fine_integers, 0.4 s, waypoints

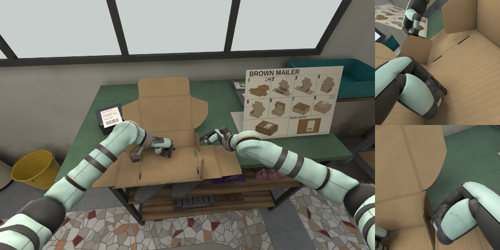R 509 -110 908, 13 85 -52, 91 -30 -27, 0, tips 18 37 68, 14 40 104, 5 36 63. L 486 21 852, -7 -18 -98, -23 96 -16, 0, tips 18 -37 67, 15 -39 104, 5 -37 63. Base. Head -6 41. Camera 119 -10 1412, 69 -8 -72, -11 -99 1
50935,-10992,90771,-18995,-11601,-8071,0,1808,3702,6764,1449,3978,10448,527,3619,6262,48609,2075,85238,3405,-30235,2649,0,1791,-3691,6748,1458,-3938,10427,478,-3654,6276,0,0,0,-1083,7223

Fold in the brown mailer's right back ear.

50608,-7140,89859,-21009,-11543,-7589,0,1794,3672,6703,1439,3973,10425,606,3546,6217,48521,2136,84622,3416,-30241,2560,0,1860,-3784,6801,1338,-4601,10567,477,-3655,6269,3,-7,-3,-1083,7223
